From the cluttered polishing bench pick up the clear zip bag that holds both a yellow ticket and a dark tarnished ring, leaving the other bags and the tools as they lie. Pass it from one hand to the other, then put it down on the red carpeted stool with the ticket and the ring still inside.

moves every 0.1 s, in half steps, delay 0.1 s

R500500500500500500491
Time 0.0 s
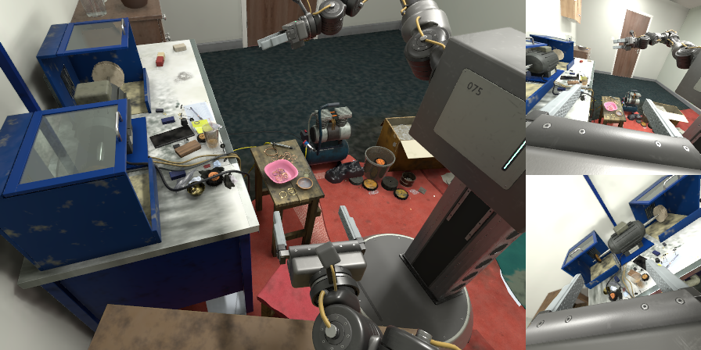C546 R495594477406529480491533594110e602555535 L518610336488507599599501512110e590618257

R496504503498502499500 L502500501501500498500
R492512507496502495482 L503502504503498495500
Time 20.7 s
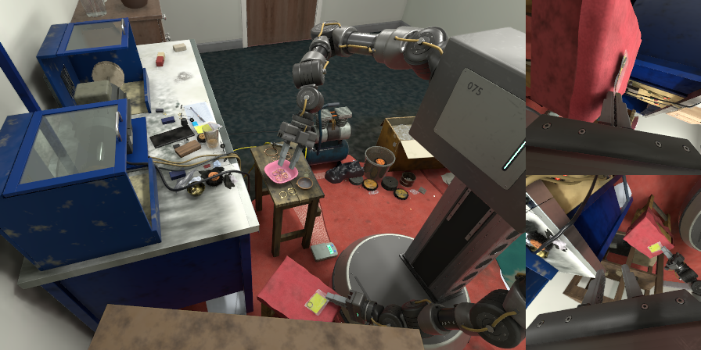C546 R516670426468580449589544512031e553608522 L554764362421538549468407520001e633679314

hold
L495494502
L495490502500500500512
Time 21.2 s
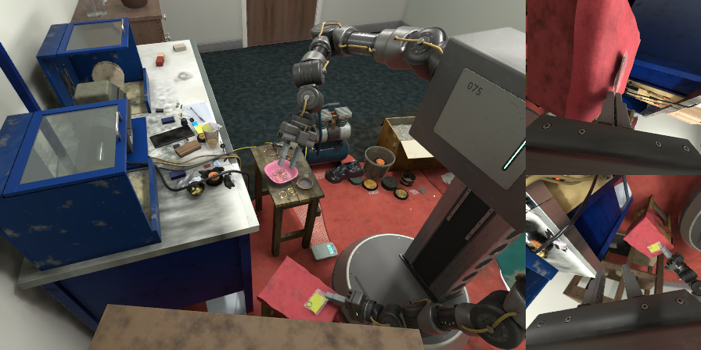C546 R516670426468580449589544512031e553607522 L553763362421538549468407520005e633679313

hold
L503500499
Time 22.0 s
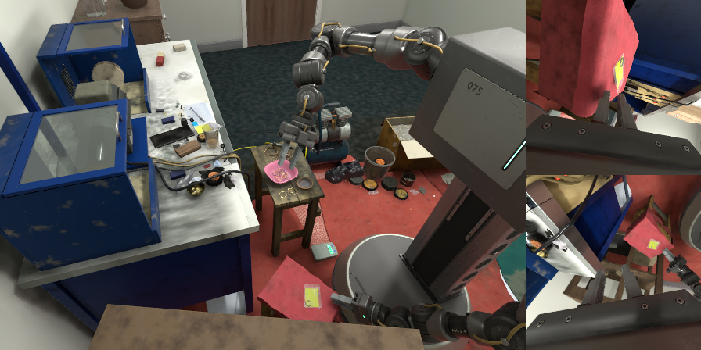C546 R516670426468580449589544512031e553607522 L559761359421538549468407520013e639679306

L557466464
L550464469
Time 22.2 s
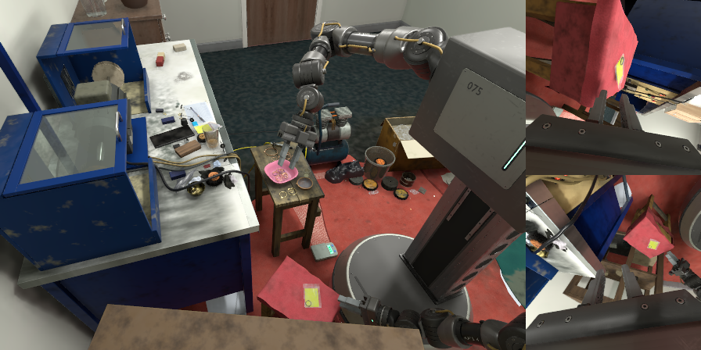C546 R516670426468580449589544512031e553607522 L565759355421537549468407519023e644678299

L536470478
L520480488
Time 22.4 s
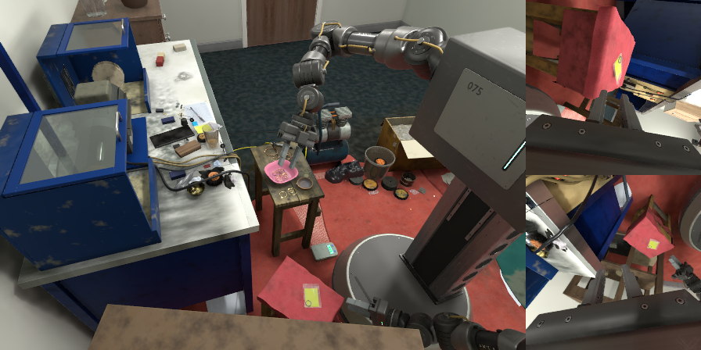C546 R516670426468580449589544512031e553607522 L570755352421538549468407520023e649676293

L507490495
hold
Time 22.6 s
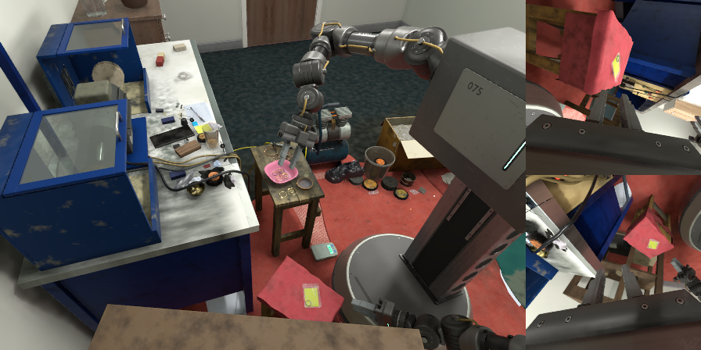C546 R516670426468580449589544512031e553607522 L572753350421537549468407519023e651675290

hold
hold
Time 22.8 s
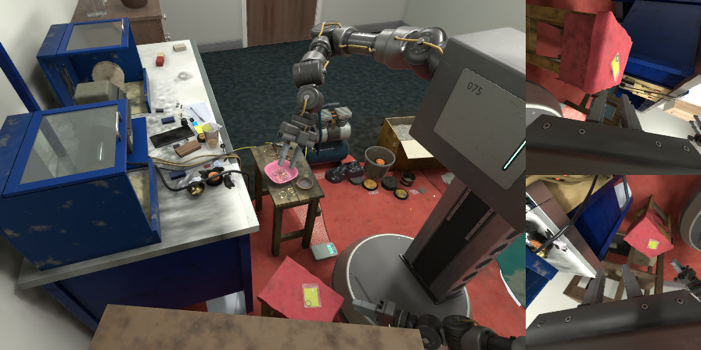C546 R516670426468580449589544512031e553607522 L573753350421537549468407519023e652674289

hold
hold
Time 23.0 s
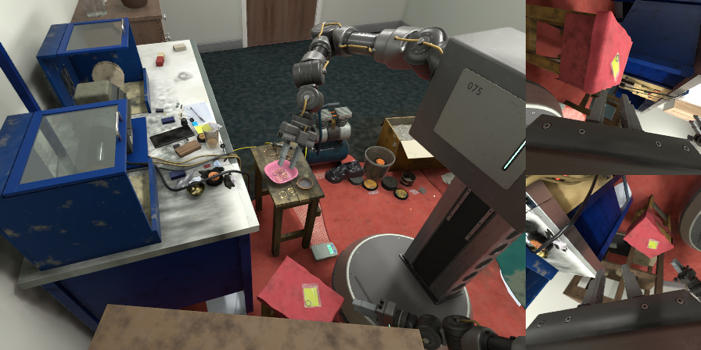C546 R516670426468580449589544512031e553607522 L573753350421537549468407519023e652674289

hold
hold
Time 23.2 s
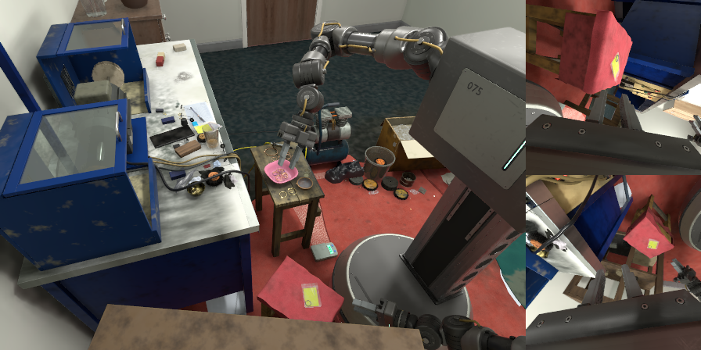C546 R516670426468580449589544512031e553607522 L572753350421537549468407519023e652674289

hold
hold
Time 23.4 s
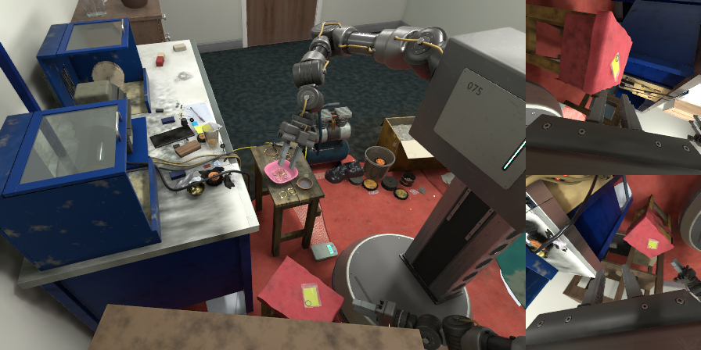C546 R516670426468580449589544512031e553607522 L572753350421537549468407519023e652674289

hold
hold
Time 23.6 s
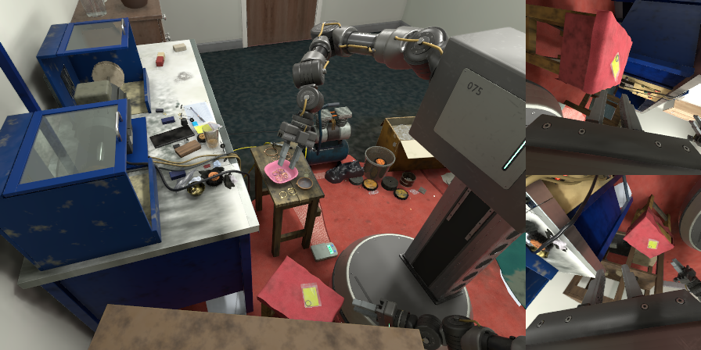C546 R516670426468580449589544512031e553607522 L572753350421537549468407519023e652674289

hold
hold
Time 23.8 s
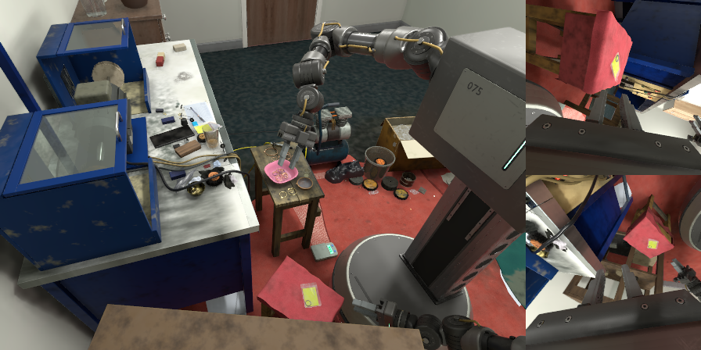C546 R516670426468580449589544512031e553607522 L572753350421537549468407519023e652674289

hold
hold
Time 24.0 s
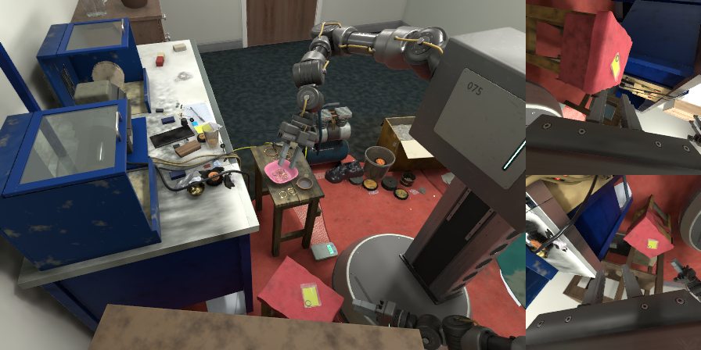C546 R516670426468580449589544512031e553607522 L572753350421537549468407519023e652674289

hold
hold
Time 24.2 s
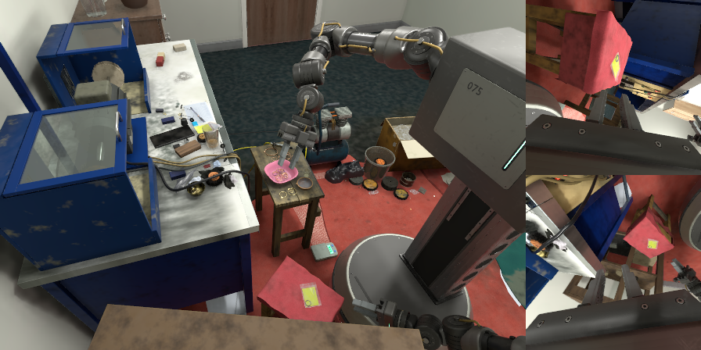C546 R516670426468580449589544512031e553607522 L572753350421537549468407519023e652674289

hold
hold
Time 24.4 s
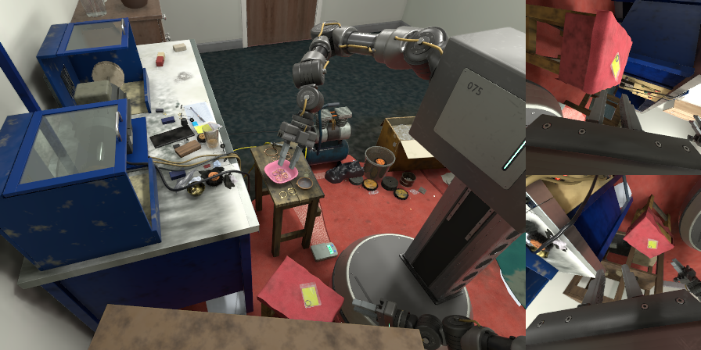C546 R516670426468580449589544512031e553607522 L572753350421537549468407519023e652674289

hold
hold
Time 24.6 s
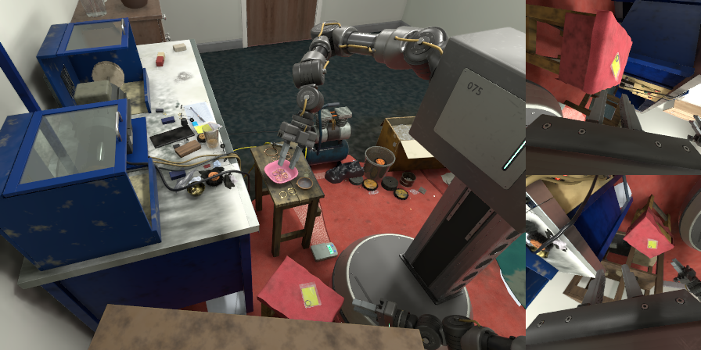C546 R516670426468580449589544512031e553607522 L572753350421537549468407519023e652674289

hold
hold
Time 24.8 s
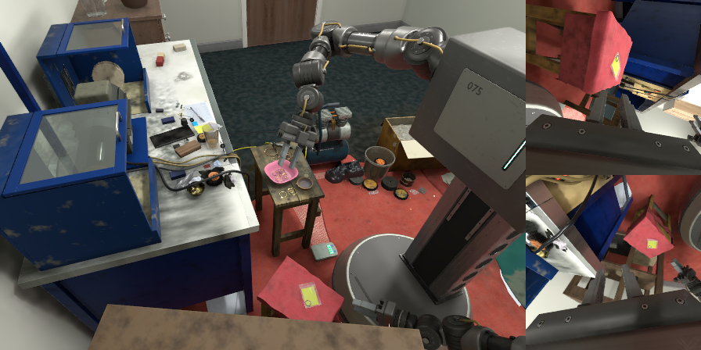C546 R516670426468580449589544512031e553607522 L572753350421537549468407519023e652674289

hold
hold
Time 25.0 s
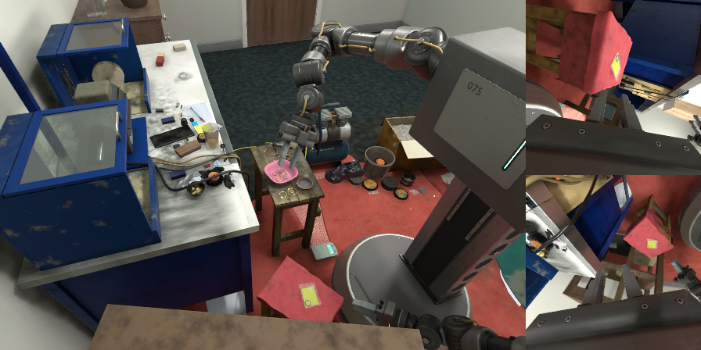C546 R516670426468580449589544512031e553607522 L572753350421537549468407519023e652674289

done
